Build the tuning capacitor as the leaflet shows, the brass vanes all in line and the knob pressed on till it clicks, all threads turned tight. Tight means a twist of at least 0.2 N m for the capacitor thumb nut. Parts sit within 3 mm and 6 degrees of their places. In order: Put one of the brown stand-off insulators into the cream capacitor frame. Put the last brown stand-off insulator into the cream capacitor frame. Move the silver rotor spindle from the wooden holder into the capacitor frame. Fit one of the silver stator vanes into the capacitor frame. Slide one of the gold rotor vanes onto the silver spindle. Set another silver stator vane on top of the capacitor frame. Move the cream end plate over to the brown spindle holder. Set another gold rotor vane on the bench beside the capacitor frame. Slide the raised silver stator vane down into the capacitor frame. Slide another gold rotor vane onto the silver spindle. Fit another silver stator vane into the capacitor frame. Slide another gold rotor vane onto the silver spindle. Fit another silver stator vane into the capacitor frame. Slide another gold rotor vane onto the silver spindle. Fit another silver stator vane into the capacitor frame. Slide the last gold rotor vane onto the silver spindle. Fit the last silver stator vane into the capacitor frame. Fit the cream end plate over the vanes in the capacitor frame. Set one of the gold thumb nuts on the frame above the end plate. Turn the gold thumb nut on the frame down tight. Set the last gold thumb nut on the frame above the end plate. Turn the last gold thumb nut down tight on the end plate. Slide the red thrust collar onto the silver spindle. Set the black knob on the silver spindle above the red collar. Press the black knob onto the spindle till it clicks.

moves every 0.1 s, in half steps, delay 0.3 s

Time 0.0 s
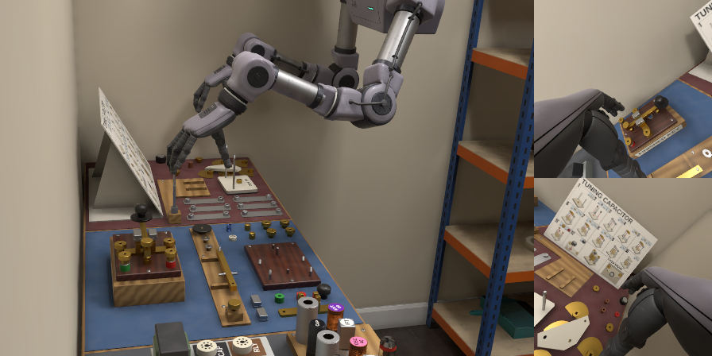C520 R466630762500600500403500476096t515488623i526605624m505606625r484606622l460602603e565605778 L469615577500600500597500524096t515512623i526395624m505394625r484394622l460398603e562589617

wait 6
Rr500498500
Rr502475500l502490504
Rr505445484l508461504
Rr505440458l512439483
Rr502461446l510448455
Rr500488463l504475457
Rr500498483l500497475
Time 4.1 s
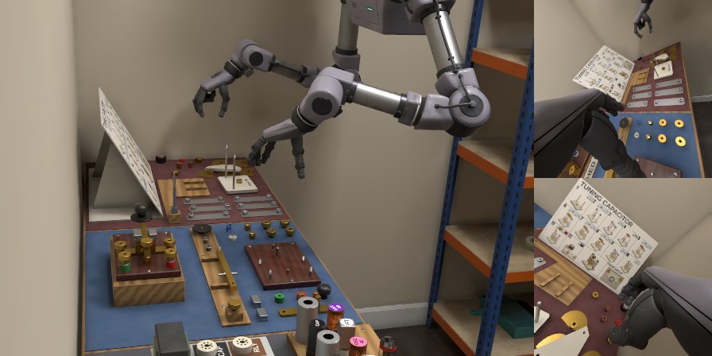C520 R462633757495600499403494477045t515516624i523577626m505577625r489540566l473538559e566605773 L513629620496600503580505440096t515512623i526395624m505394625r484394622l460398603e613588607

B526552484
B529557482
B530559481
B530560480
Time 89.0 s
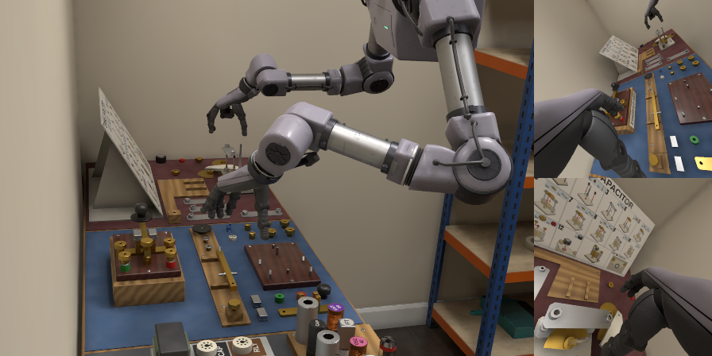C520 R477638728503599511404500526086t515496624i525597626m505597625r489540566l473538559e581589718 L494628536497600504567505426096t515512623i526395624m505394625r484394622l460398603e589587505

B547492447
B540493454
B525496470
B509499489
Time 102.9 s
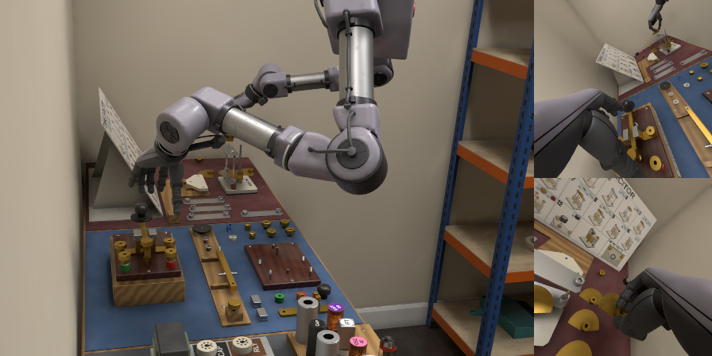C520 R479646749496599515400495507011t515534623i522561625m505560624r488543556l472540550e582585724 L453628562498600504549505413096t515512623i526395624m505394625r484394622l460398603e540587511

R521486420500498498500
R520504424
R515518443498498500500
R511522463
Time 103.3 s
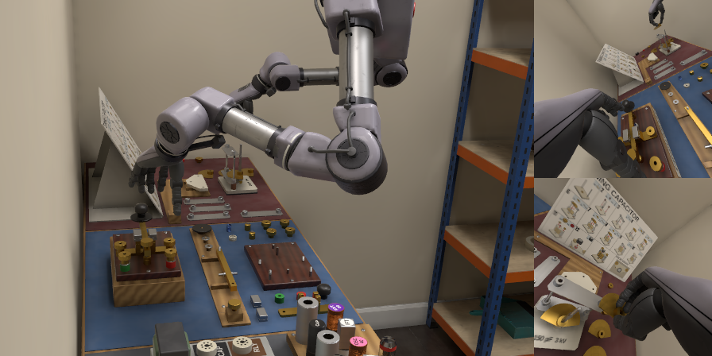C520 R484636732495599515400494505011t515534623i522561625m505560624r488543556l472540550e591584720 L453628562497600504549505413096t515512623i526395624m505394625r484394622l460398603e540588511

R506518479
R503510490
R500504496
hold
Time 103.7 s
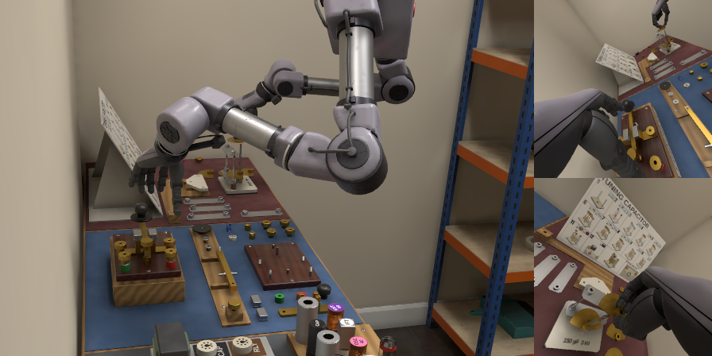C520 R487639721495599514400495505011t515534623i522561625m505560624r488543556l472540550e593592703 L453628562497600504549505413096t515512623i526395624m505394625r484394622l460398603e540588511

Rt503523491
hold
hold
hold
hold
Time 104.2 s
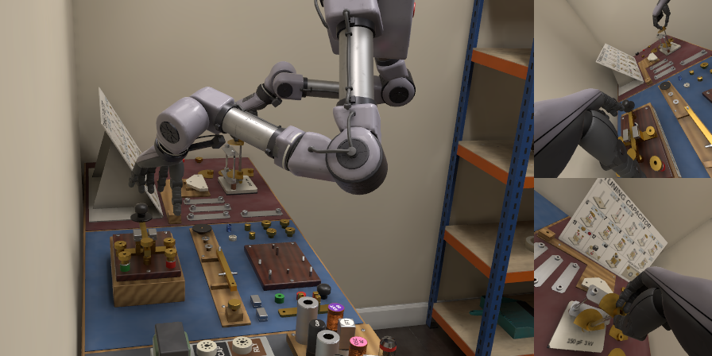C520 R487641719495599514400495505011t515534623i522561625m505560624r488543556l472540550e593593700 L453628562497600504549505413096t515512623i526395624m505394625r484394622l460398603e540588511

R502504500502500506500
R504508498505502512500t503522492i499487496
R504512498
R502514498502500504500
hold
R500504500t502518494i499488496m500491496
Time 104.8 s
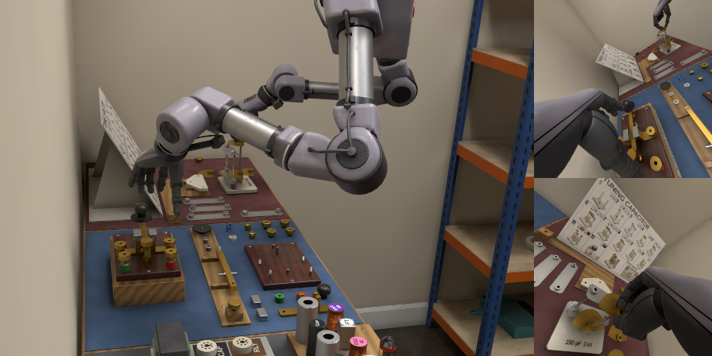C520 R487642720491598516401491505011t515534623i522561625m505560624r488543556l472540550e595593698 L453628562497600504549505413096t515512623i526395624m505394625r484394622l460398603e540587511

Rt502516494m500492496
Rt502515495i499489496m500493497
R500502500t502513496i499490497m500494497
R500512500
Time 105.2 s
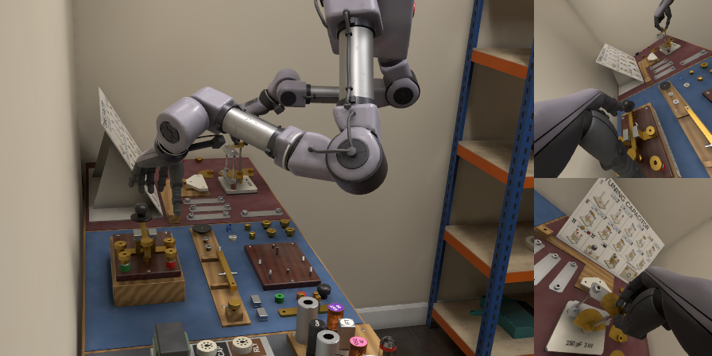C520 R488644719490598517401489505010t515535623i522561625m505559624r488543556l472540550e596593696 L453628562497600504549505413096t515512623i526395624m505394625r484394622l460398603e540587511

R500524500i499491497
R500532500m500495498
R500532498
R504532498t501516494
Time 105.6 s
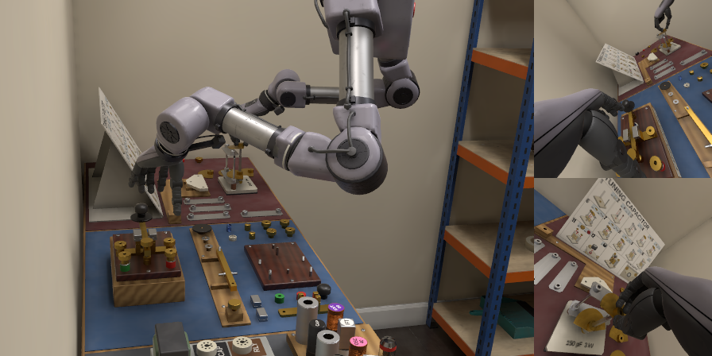C520 R487645719490598517401489505011t515534624i522561625m505559624r488543556l472540550e595593695 L453628562497600504549505413096t515512623i526395624m505394625r484394622l460398603e540587511

R506538498t502521493i499492498m500496499
Rt502524491i499492497m500495498
R508538497t503528489i499491497m500495497
Rt503529489m500494497
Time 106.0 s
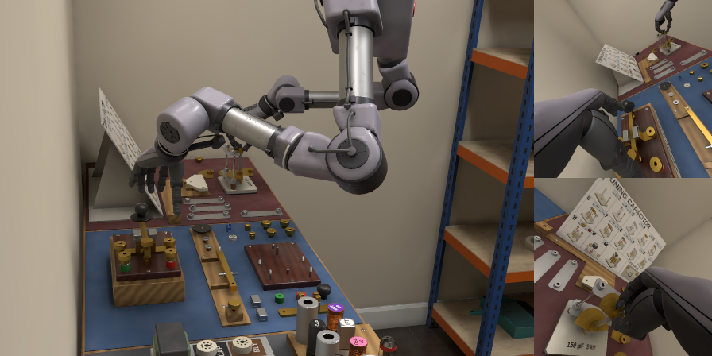C520 R487648720488598517401487505012t515530625i521558624m505556623r488543556l472540550e595594693 L453628562497600505549505413096t515512623i526395624m505394625r484394622l460398603e540587511

hold
R510534497499498492500t503530489i499491498
R510528499499486492500
R510522499500474494500
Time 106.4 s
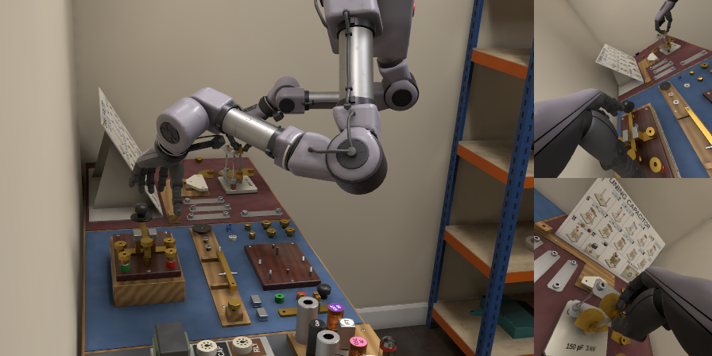C520 R486648720487598517401486505011t515529624i521557623m505555622r488543556l472540550e595594693 L453629563497600505549505413096t515512623i526395624m505394625r484394622l460398603e540588511

R508514499500468494500
R508508497500472496500t502527489i499491497
R506508496500498496500t500524491m500494498
R504508496500526496500t500521492i499491497m500494498
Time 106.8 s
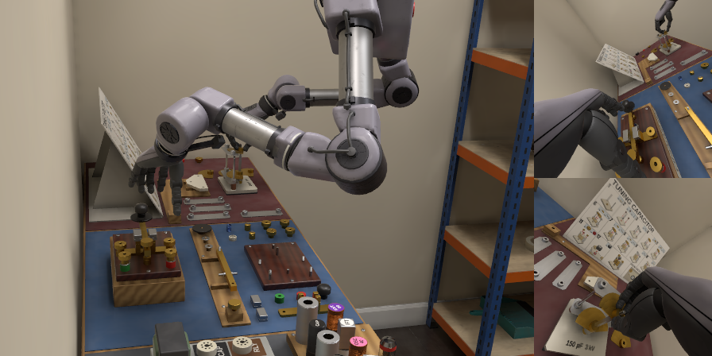C520 R487648720486598516401487495011t516531624i521558624m505556622r488543556l472540550e596592698 L453629562497600505549505413096t515512623i526395624m505394625r484394622l460398603e540588511

R501508494500542498500t500519493m500494498
R502510496500546498500t501518494m500494498
R502510496500546498500i499491497m500494498
R502510498500538498500t502518494i499492497
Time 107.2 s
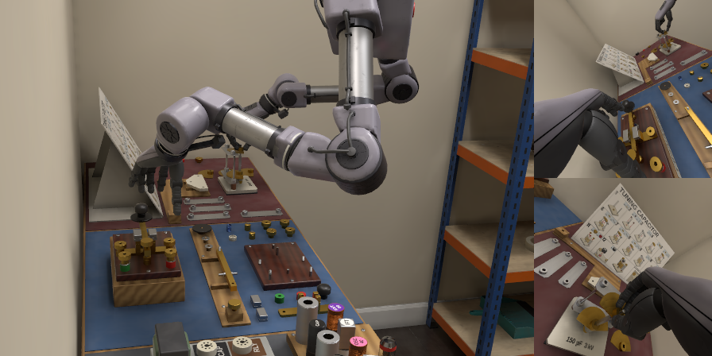C520 R487648720487598515401488490011t517533624i522560625m505558623r488543556l472540550e596592700 L453628562497600505549505413096t515512623i526395624m505394625r484394622l460398603e540588511

R502516500500510498500t503518494
R504524500500484498500t504518494i499493498
R506530500500470496500t504520493
R508536499498470496500t502523492i499493498
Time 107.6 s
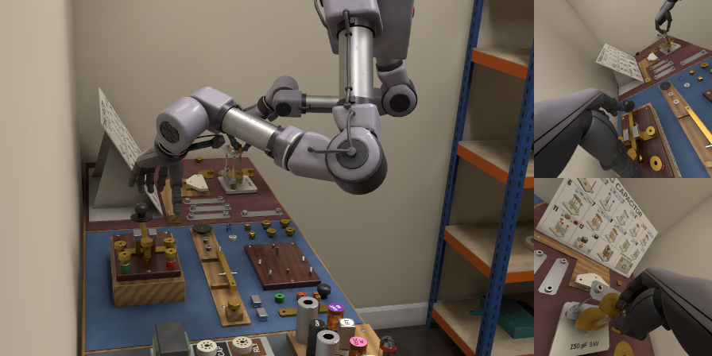C520 R487648719492598519404488524011t515532624i521559624m505558623r488543556l472540550e592597685 L453628562497600504549505413096t515512623i526395624m505394625r484394622l460398603e540587511

R508538497498482496500t501525491i499492498m500496498
Rt501526490m500496498
Rt501527490i499492498m500495498
Rt502528489m500494498
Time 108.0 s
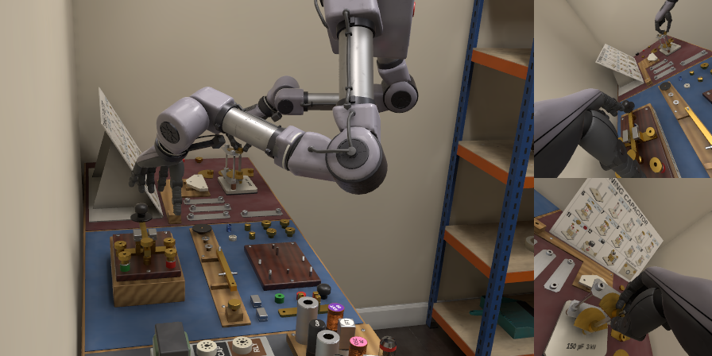C520 R486648720488598518401486507011t517530625i521557623m505555622r488543556l472540550e594595692 L453628563497600505549505413096t515512623i526395624m505394625r484394622l460398603e540587511

Rt502529489i499492498
hold
hold
R510530495499482492500t502528489
